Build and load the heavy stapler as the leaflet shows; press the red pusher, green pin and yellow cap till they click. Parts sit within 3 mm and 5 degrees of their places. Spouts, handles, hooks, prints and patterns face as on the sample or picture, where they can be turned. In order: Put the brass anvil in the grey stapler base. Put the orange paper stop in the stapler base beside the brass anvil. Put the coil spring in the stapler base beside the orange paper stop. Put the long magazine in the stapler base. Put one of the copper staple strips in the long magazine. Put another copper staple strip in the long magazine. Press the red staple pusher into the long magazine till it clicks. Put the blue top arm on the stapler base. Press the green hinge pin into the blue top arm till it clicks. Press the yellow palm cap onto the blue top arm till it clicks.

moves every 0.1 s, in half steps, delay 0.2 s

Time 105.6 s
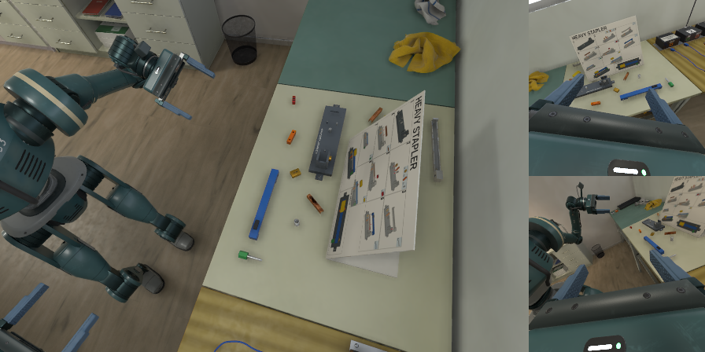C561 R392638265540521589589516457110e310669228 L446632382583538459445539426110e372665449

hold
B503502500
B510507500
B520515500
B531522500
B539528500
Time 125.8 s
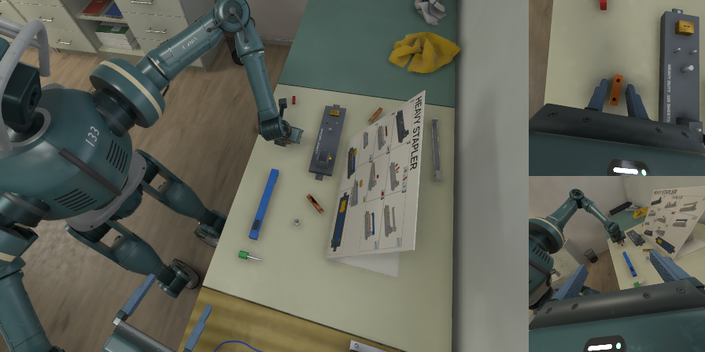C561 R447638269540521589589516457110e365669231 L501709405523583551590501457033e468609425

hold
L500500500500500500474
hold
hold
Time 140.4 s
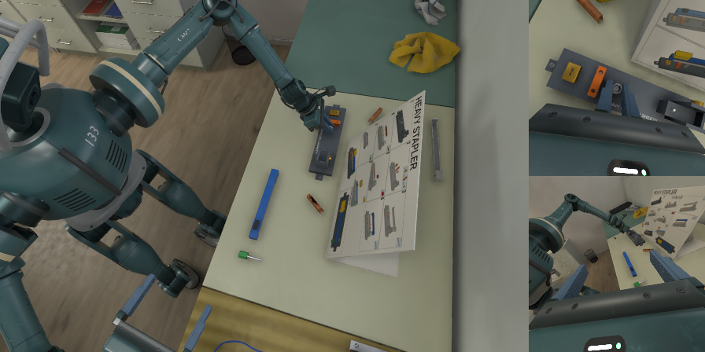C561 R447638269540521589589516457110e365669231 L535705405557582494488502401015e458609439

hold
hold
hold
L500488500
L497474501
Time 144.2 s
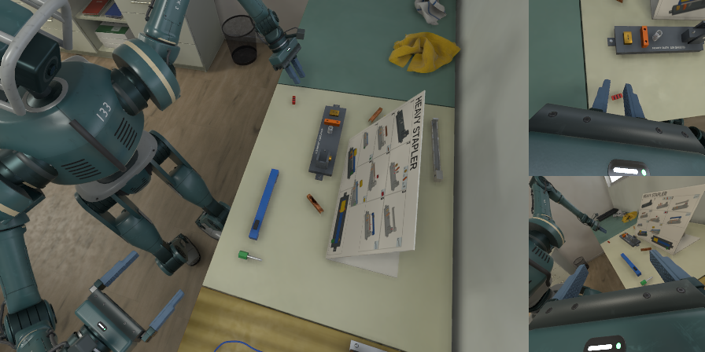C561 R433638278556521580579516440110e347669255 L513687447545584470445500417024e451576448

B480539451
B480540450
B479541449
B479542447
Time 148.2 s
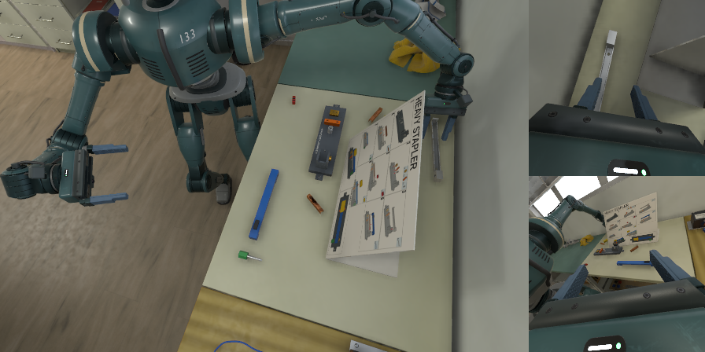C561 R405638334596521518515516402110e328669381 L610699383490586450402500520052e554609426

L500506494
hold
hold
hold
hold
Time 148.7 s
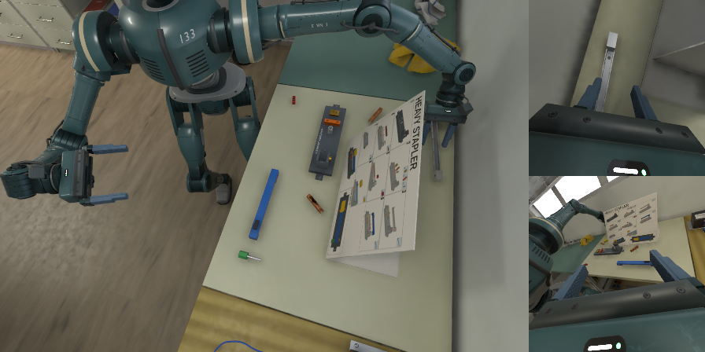C561 R405638334596521518515516402110e328669381 L611702380489586450402500522052e554616424

hold
L501500498
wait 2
L504504495
L508508490502498501500
L511520489
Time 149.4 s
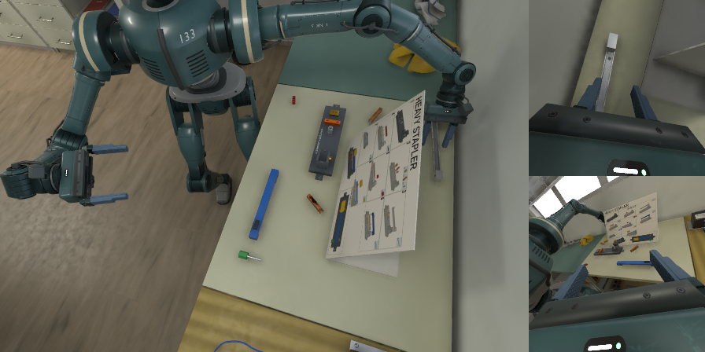C561 R405638334596521518515516402110e328669381 L611702380489586450402500522052e554616423

L511528489
L508528497e507540516
L504516500e506524528
L504504502e504510521
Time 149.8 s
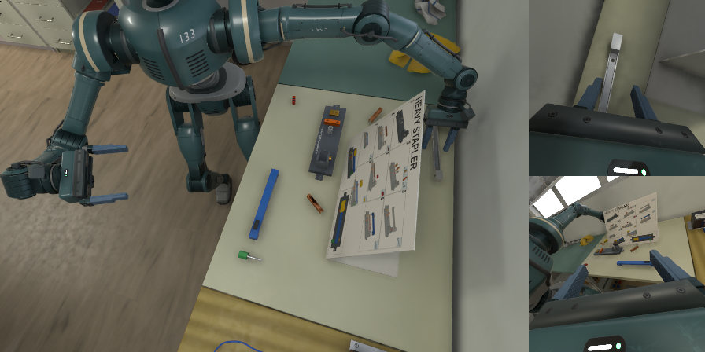C561 R405638334596521518515516402110e328669381 L612705378489586450402499521052e555622422

hold
hold
hold
hold
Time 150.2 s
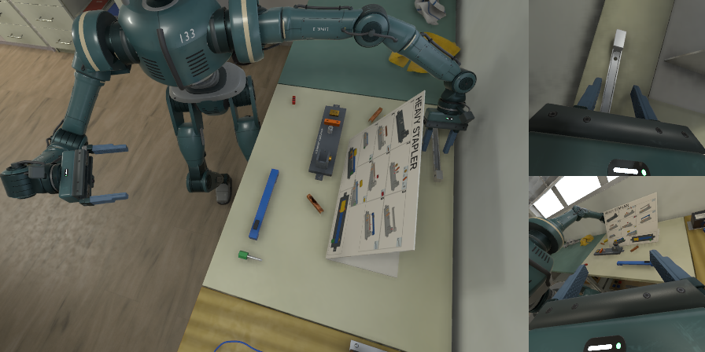C561 R405638334596521518515516402110e328669381 L613707378489586450402500521052e556626426

hold
L500492500
L498482499
L499470497
L500462500e496464494
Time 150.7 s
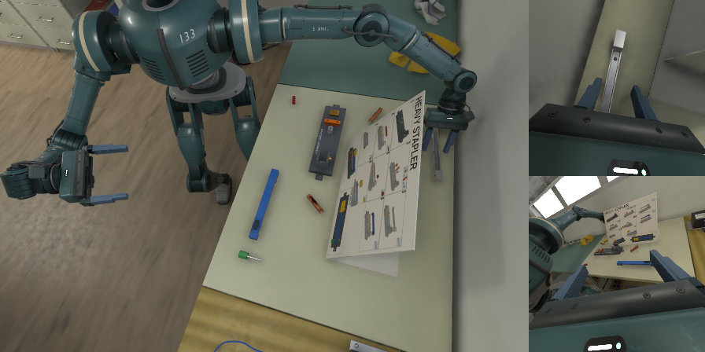C561 R405638334596521518515516402110e328669381 L613706378489586450402500521052e556625426

L500466500e494466489
L500474500e495474487
L500488500e499490493
hold
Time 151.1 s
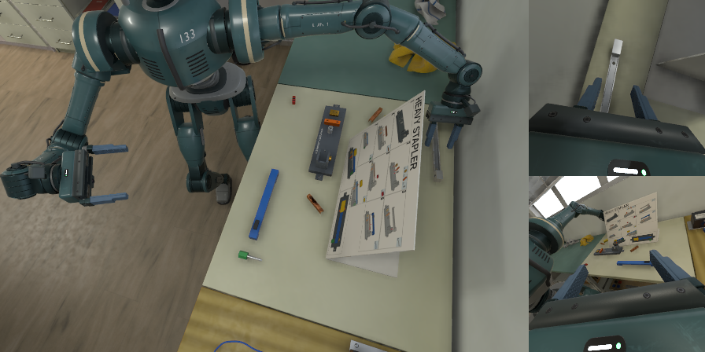C561 R405638334596521518515516402110e328669381 L613700378489586450402500521052e555619426

hold
L500500500
hold
L500508500
L500518500
L500534500
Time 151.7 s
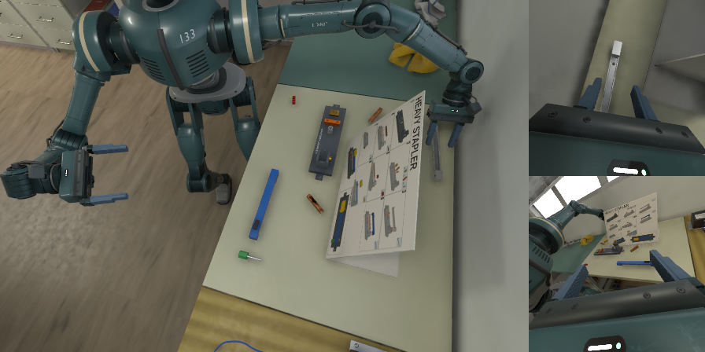C561 R405638334596521518515516402110e328669381 L613698378489586450402500521052e555618425

L500544500
L499542502e504536510
L501522503e503522514
hold
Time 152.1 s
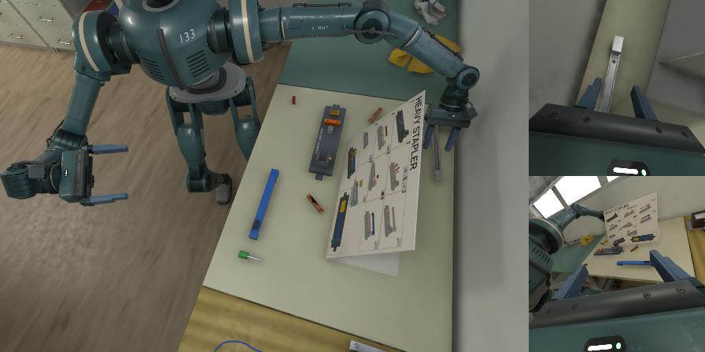C561 R405638334596521518515516402110e328669381 L613703378489586450402499521052e555623425

hold
hold
hold
hold
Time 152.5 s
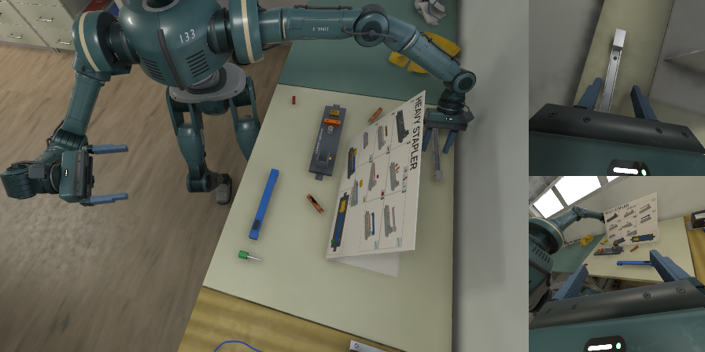C561 R405638334596521518515516402110e328669381 L613708378489586450402500521052e556626426

L500498500
L500492500
L500482500
L498470499
L498464499e497464492
L500466500e496468483
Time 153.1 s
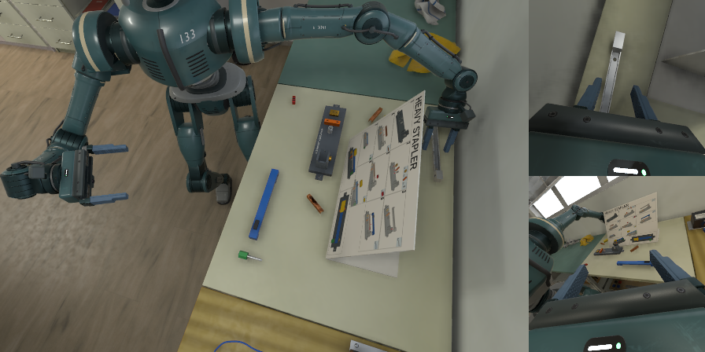C561 R405638334596521518515516402110e328669381 L613706378489586450402500521052e556624427

L500476500
L500486500
hold
hold
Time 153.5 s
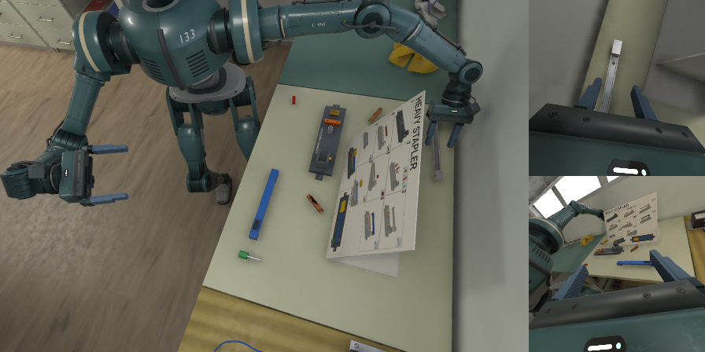C561 R405638334596521518515516402110e328669381 L613699378489586450402500521052e555618425

hold
L501508498
L501518498
L501534498e501528487
L501542498e502536490
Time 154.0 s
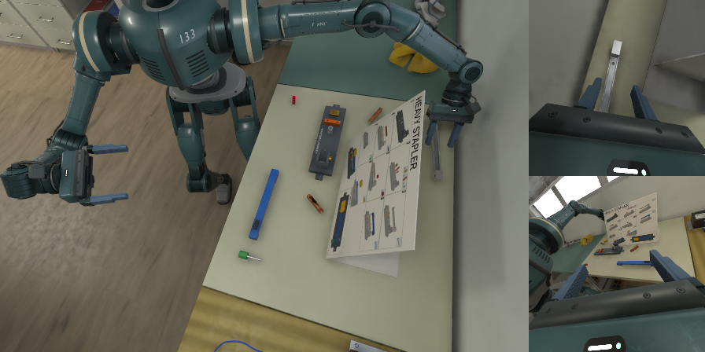C561 R405638334596521518515516402110e328669381 L613699378489586450402500521052e555618425

Re500500500 L500538500e504538512
L503520503500498500500e506524522
hold
hold
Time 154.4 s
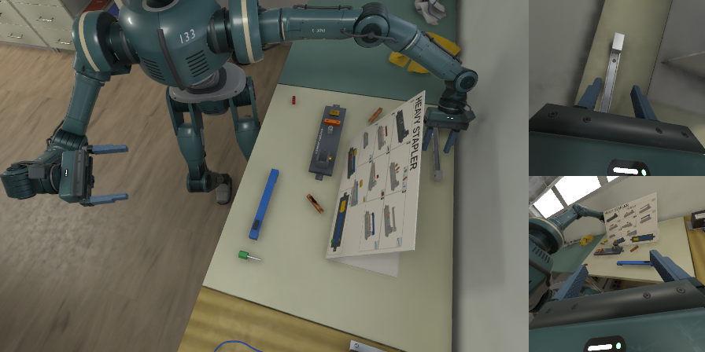C561 R405638334596521518515516402110e328669381 L613707377489586451402499521052e555624425

hold
hold
hold
L498498499
L499492497
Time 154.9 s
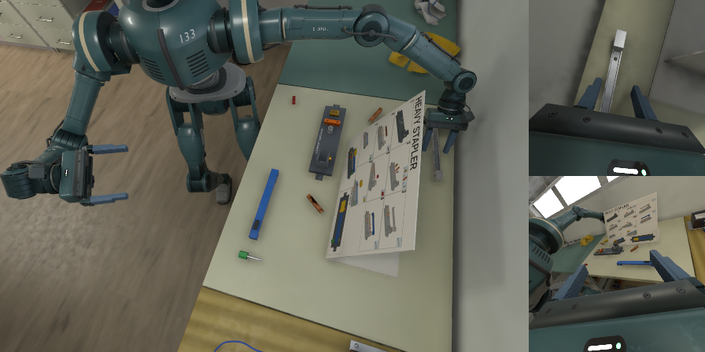C561 R405638334596521518515516402110e328669381 L613707378489586450402499520052e556625426

L500482500
L500470500
L498462499e498464490
L498466499e496468488
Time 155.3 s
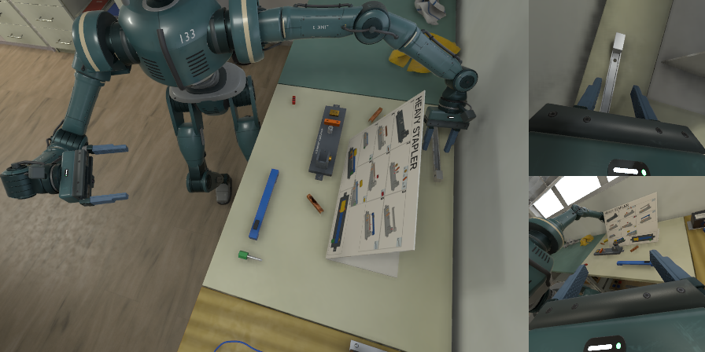C561 R405638334596521518515516402110e328669381 L613705378489586450402500520052e556624427

L500474500e498478490
Le500490496
L500496500
hold
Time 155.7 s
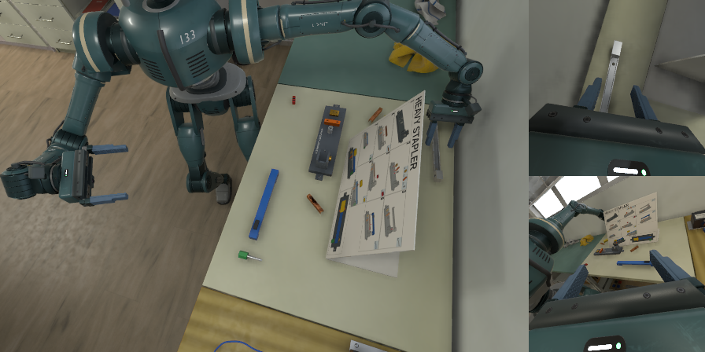C561 R405638334596521518515516402110e328670381 L613698378489586450402500520052e555618425

hold
L500508500
L500518500
L500534500499502502500
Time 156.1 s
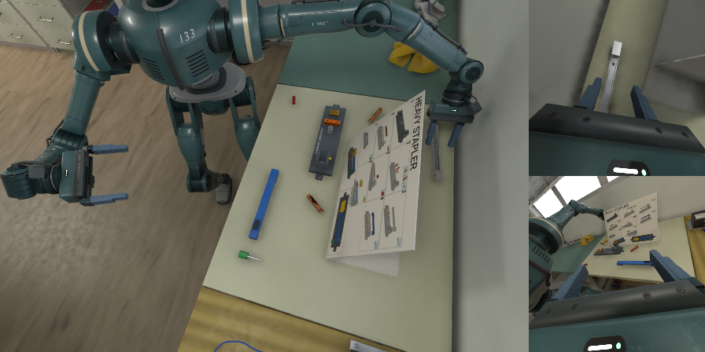C561 R405638334596521518515516402110e328669381 L613698378489586450402500520052e555617425

L500544500
L502540505500500500500e504538510
L503520503
L502504501
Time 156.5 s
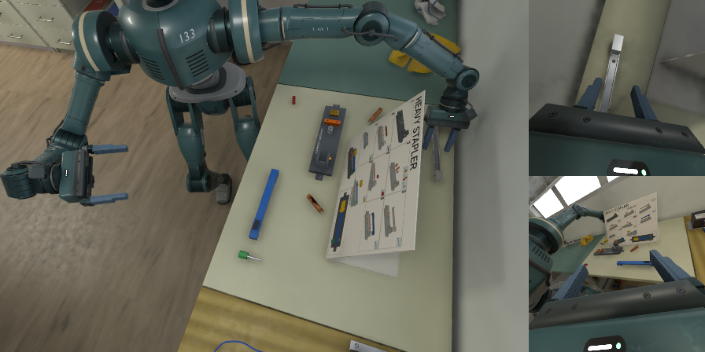C561 R405638334596521518515516402110e328669381 L613706378488586450402499521052e555623425

hold
hold
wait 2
L500498500
L500492500
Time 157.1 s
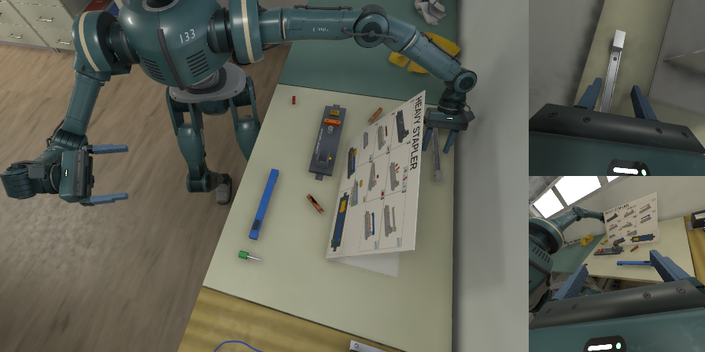C561 R405638334596521518515516402110e328669381 L613707378488586450402499521052e556626426

L500484500
L498472499
L498462499e497462492
L500464500e496466490
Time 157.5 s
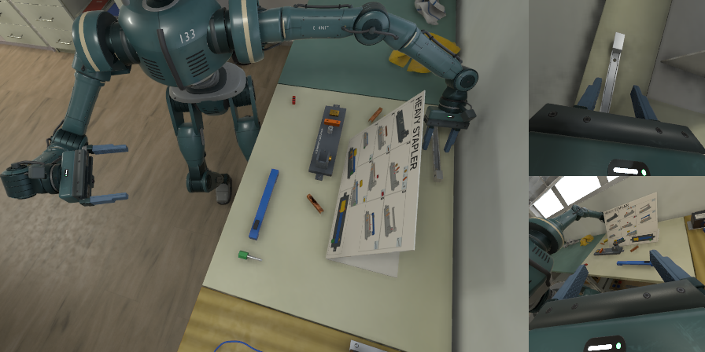C561 R405638334596521518515516402110e328669381 L613705378488586450402499521052e556624427

L500474500e496476488
L500488500
hold
hold
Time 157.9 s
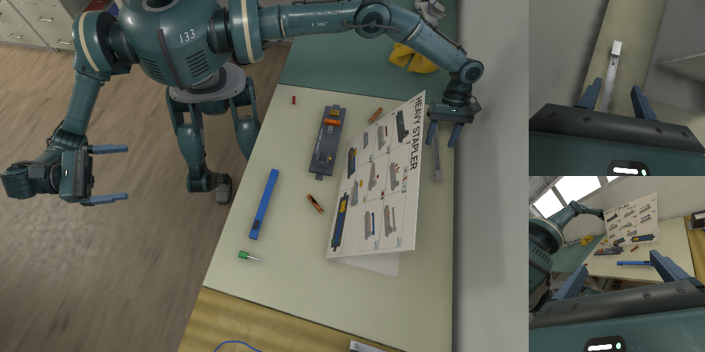C561 R405638334596521518515516402110e328669381 L613698378489586450402499521052e555618425

hold
L500508500
L500520500
L500534500e499524493
L498544499e500532494
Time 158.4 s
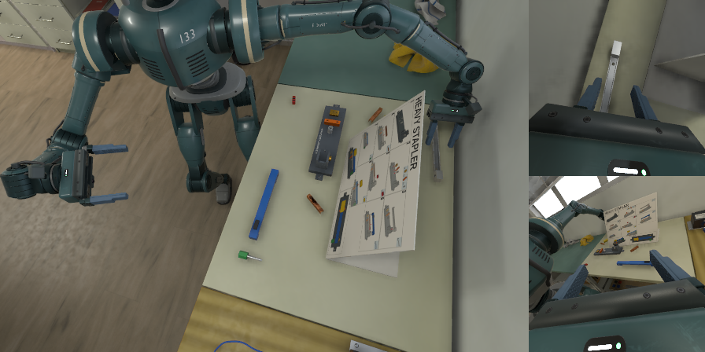C561 R405638334596521518515516402110e328669381 L613699378488586450402499521052e555618425

L500542500e504538510
L503526503e504526521
L504508502499498497500
hold
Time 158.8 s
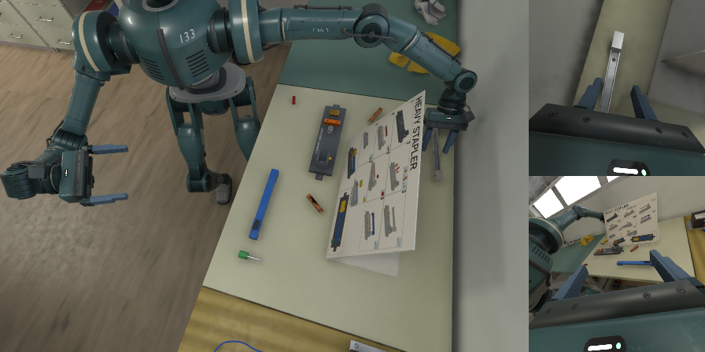C561 R405638334596521518515516402110e328669381 L613707378488586450402499521052e555625425

L498500499500500500500
hold
hold
L501498498
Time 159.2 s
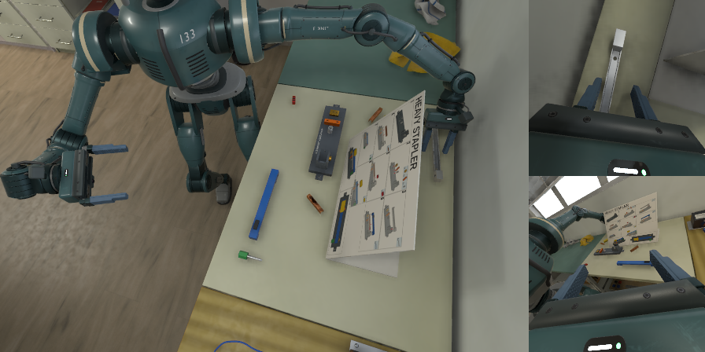C561 R405638334596521518515516402110e328669381 L613708378489586450402500521052e556625427

hold
L500492500
L498482499
L498470499
L498462499e498464488
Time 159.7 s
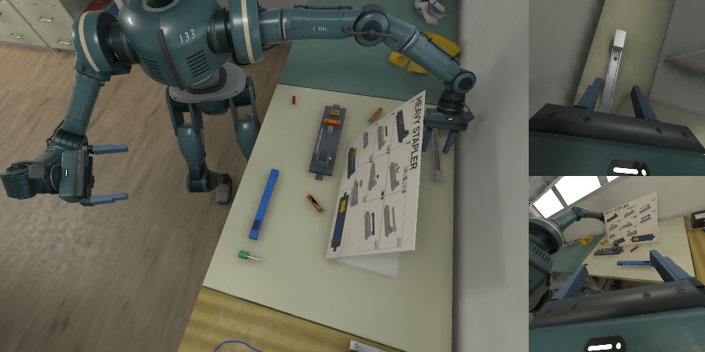C561 R405638334596521518515516402110e328669381 L613707378489586450402500521052e556625427

L500466500e496468483
L500476500
L500488500
hold
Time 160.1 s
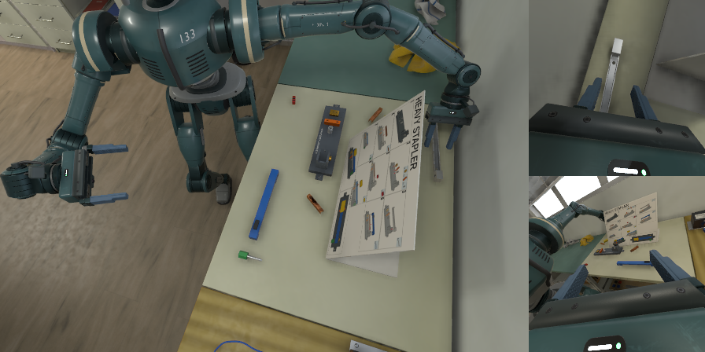C561 R405638334596521518515516402110e328669381 L613700378489586450402500521052e555619425

hold
L500500500
R500502500
R500510500e500508500 L500510500e500510500
R500522500e500522500 L500522500e500524500
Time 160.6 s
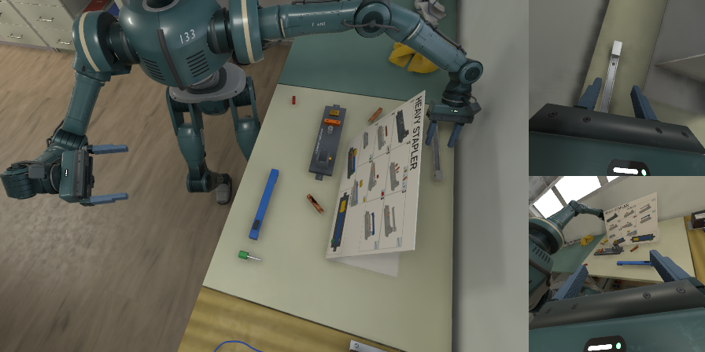C561 R405638334596521518515516402110e328669381 L613699378489586450402500521052e555617425

R500530500e500530500 L500530500e500532500
R500522500e500524500 L500524500e500526500
R500510500
hold
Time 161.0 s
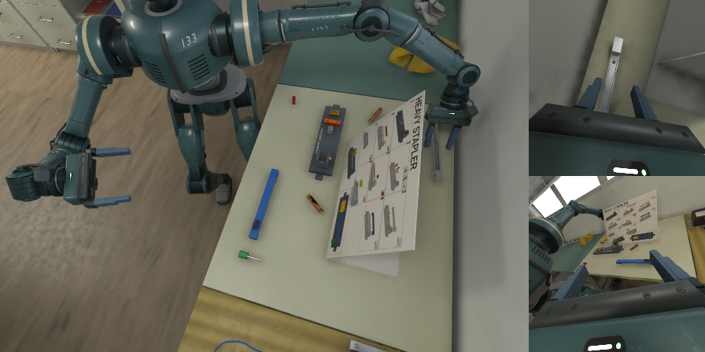C561 R405642334596521518515516402110e328673381 L613703378489586450402500521052e555621425

R500500500
hold
hold
R500502500 L500502500
R500512500e500512500 L500512500e500514500
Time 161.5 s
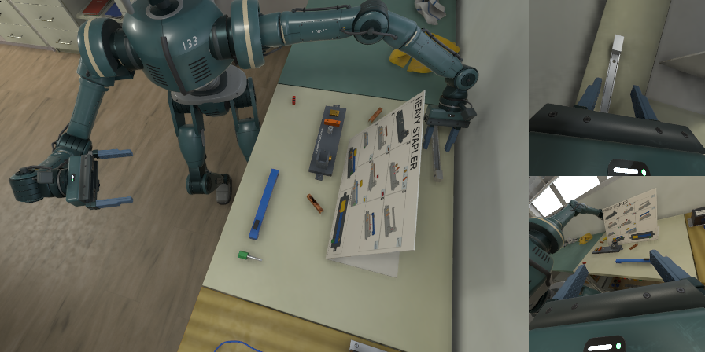C561 R405643334596521518515516402110e328674381 L613704378489586450402500521052e555622425

R500524500e500524500 L500524500e500526500
R500530500e500530500 L500530500e500532500
R500520500e500522500 L500520500e501522498
hold
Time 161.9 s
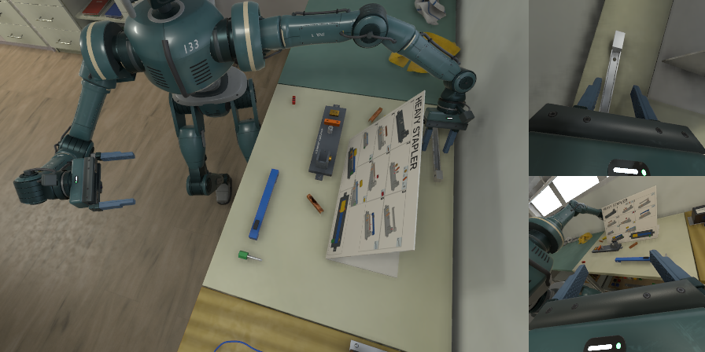C561 R405646334596521518515516402110e328677381 L613707378489586450402500521052e555625425

hold
hold
hold
L500506500
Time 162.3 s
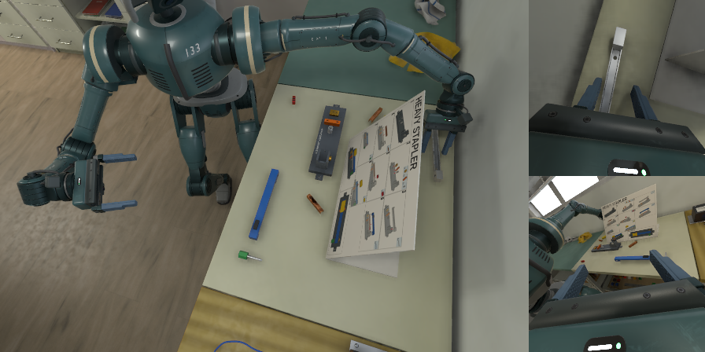C561 R405648334596521518515516402110e328680381 L613709378489586450402500521052e555628425

L501510498
L502512501e501512492
L502510501e500510489
hold
hold
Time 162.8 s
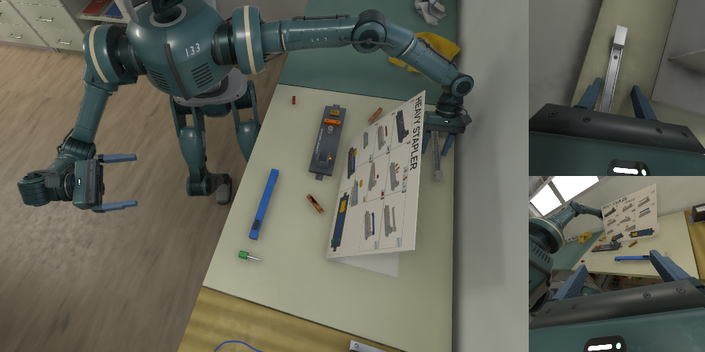C561 R405648334596521518515516402110e328680381 L613711378489586450402500521052e555629425

hold
L500500500500502500460
L500500500500502500460
L500500500500500500460
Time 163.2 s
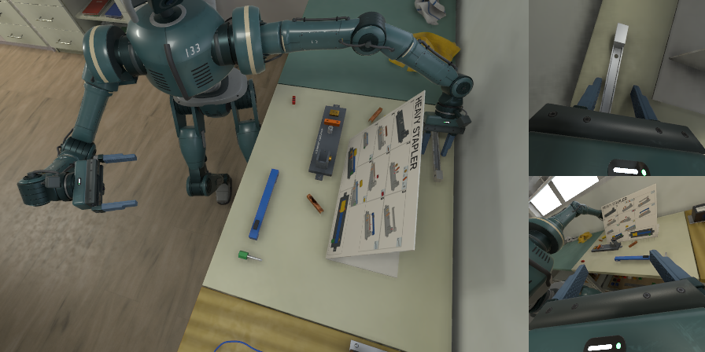C561 R405648334596521518515516402110e328680381 L613711378489586450402500521052e555630424

L500500500499500502468
L497502501
hold
hold
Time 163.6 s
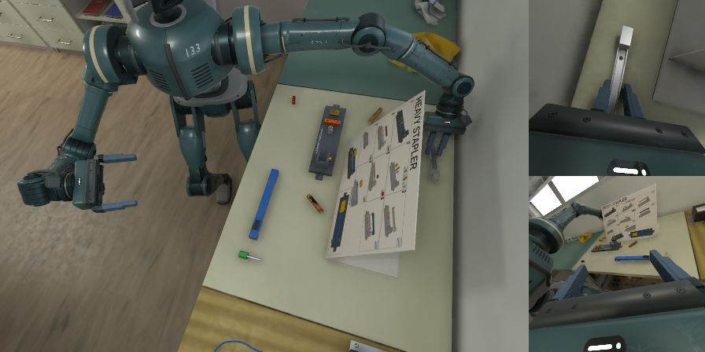C561 R405648334596521518515516402110e328680381 L613711378488586450402499521018e555630424

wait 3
R500496500e500494500 L500496500e499492497
R500482500e500482500 L500482500e499478497
R500466500e500466500 L501464498e500462500
R500456500e500456500 L499452497e500452500
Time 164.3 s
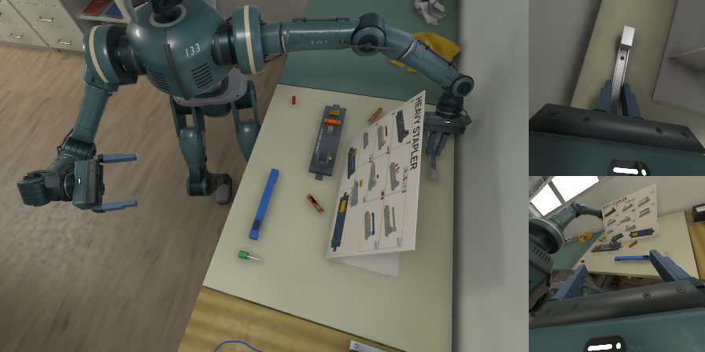C561 R405648334596521518515516402110e328679381 L613711378488586450402499521018e555630424

R500456500e499454502 L500454500e500452500
R500468500e499466502 L500466500e500464500
L500484500e499484502
L500496500
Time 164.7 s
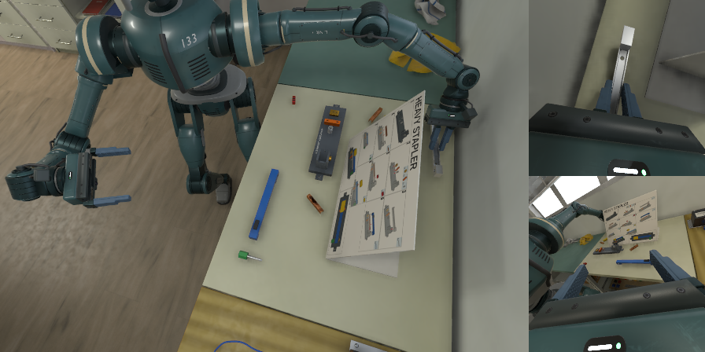C561 R405639334596521518515516402110e328671381 L613703378488586450402499521018e555622423

hold
hold
hold
L499492513501498498500
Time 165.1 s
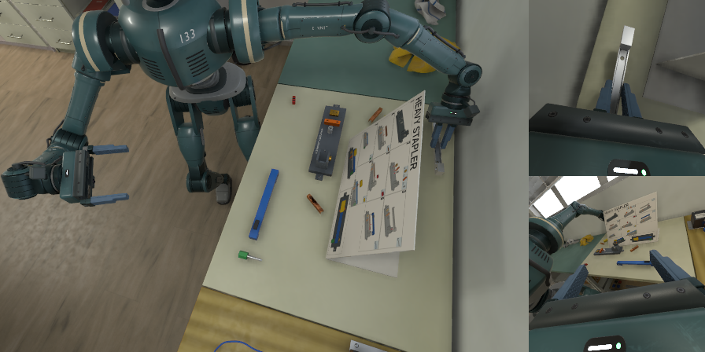C561 R405638334596521518515516402110e328669381 L613701378488586450402499521018e555620424

L499488530e499472502
L497482555500500500500
L496480578500504500500
R500498500 L489478595500504500500
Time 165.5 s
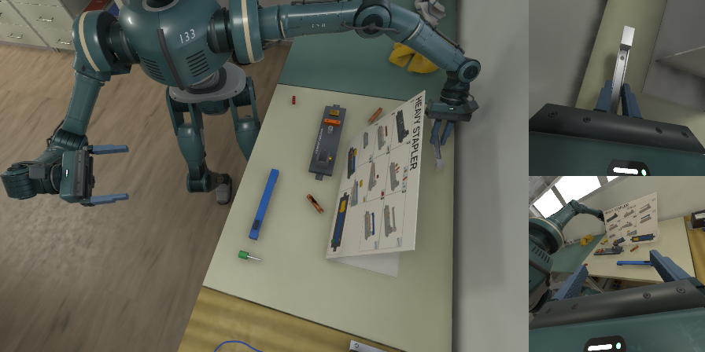C561 R405638334596521518515516402110e328669381 L613699382489586450402500521018e555617424

L483478605500506500500
L475478609500508500500
L465476607500510500500
L447474597496512500500
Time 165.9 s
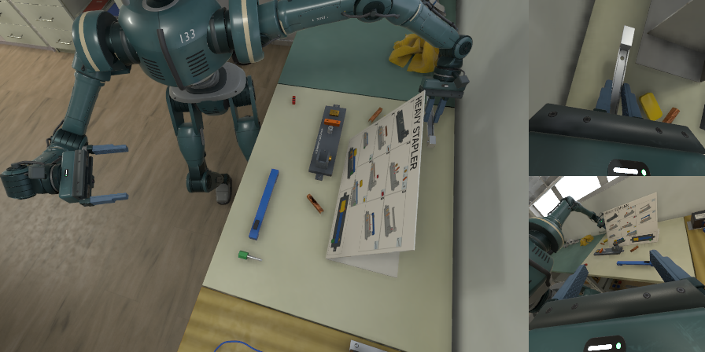C561 R405638334596521518515516402110e328669381 L611695402488586450403500524018e554609429

L433472585491512501500
L417470565488512502500
L403466546488512504500
L394466521488510504500
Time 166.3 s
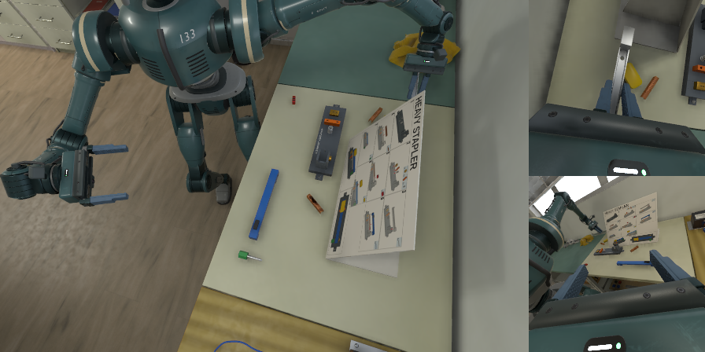C561 R405638334596521518515516402110e328669381 L601690419485584447405502530018e552600432

L389470502490508504500
L390476483494506504500
L391482470497502503500
L394490458502500501500
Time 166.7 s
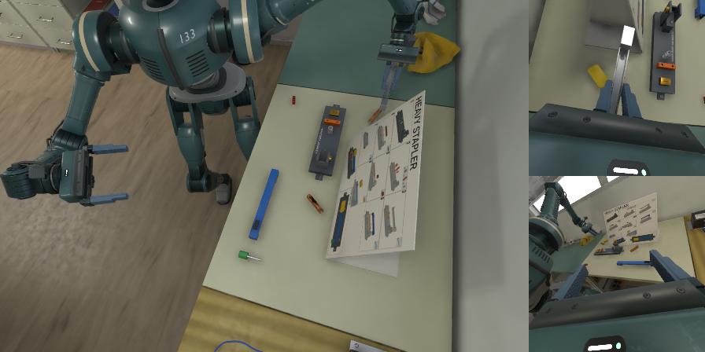C561 R405638334596521518515516402110e328669381 L578683425480578441407503536018e546587432

L398496449506498500500
L403506441508498501500e453452483
L407514436511496500500e458460491
L416522431511494500500e468472489
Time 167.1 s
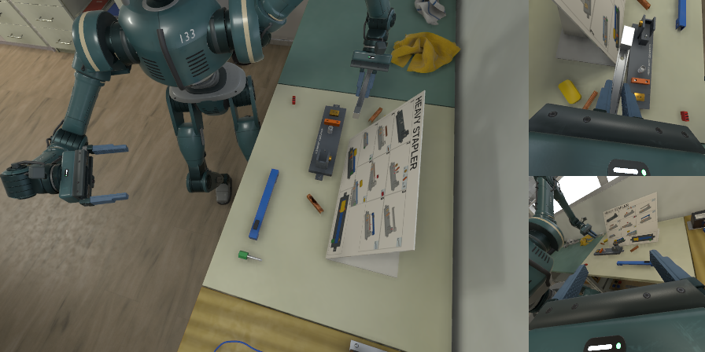C561 R405638334596521518515516402110e328669381 L556681416480579442406502535018e536575427

L423528429512494498500e477484486
L431534432510494498500e494498498
L442536441507494499500e517510533
L461530458504496500500e530520553
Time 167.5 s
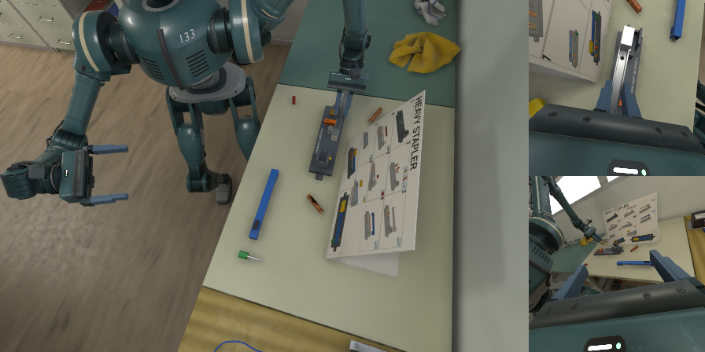C561 R405638334596521518515516402110e328669381 L539687402484584448405501531018e529569425

L477522471e529522545
L490512487
hold
hold
